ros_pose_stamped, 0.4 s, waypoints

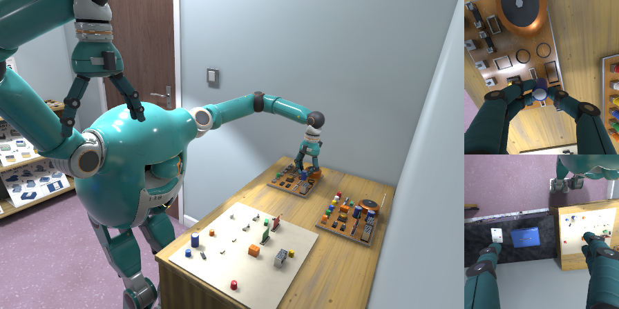R 330 -291 448, 0 0 -100, 0 100 0, 126, tips 0 -75 146, 12 74 147, -12 74 147. L 459 504 82, -2 -1 -100, 97 -24 -2, 15, tips 0 16 145, 12 -16 146, -12 -15 146. Base. Camera 850 -575 624, -54 74 -40, 79 61 5
right_pose: {position: {x: 0.3298, y: -0.2905, z: 0.4481}, orientation: {x: 0.001, y: 1.000, z: 0.000, w: 0.001}}
right_gripper: {position: 0.1261}
right_thumb: {thumb_x: 0.0000, thumb_y: -0.0749, thumb_z: 0.1456}
right_index: {index_x: 0.0115, index_y: 0.0736, index_z: 0.1467}
right_middle: {middle_x: -0.0115, middle_y: 0.0736, middle_z: 0.1467}
left_pose: {position: {x: 0.4591, y: 0.5039, z: 0.0817}, orientation: {x: -0.788, y: -0.616, z: 0.011, w: 0.001}}
left_gripper: {position: 0.0147}
left_thumb: {thumb_x: 0.0000, thumb_y: 0.0160, thumb_z: 0.1446}
left_index: {index_x: 0.0115, index_y: -0.0164, index_z: 0.1463}
left_middle: {middle_x: -0.0115, middle_y: -0.0151, middle_z: 0.1462}
base: {forward: 0.0000, left: 0.0000, turn_left: 0.000}

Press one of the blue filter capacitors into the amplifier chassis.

right_pose: {position: {x: 0.3299, y: -0.2905, z: 0.4481}, orientation: {x: 0.001, y: 1.000, z: 0.000, w: 0.001}}
left_pose: {position: {x: 0.4748, y: 0.5576, z: 0.0735}, orientation: {x: -0.691, y: -0.723, z: 0.007, w: 0.006}}
left_gripper: {position: 0.0001}
left_thumb: {thumb_x: 0.0000, thumb_y: -0.0007, thumb_z: 0.1368}
left_index: {index_x: 0.0115, index_y: -0.0014, index_z: 0.1403}
left_middle: {middle_x: -0.0115, middle_y: -0.0022, middle_z: 0.1412}
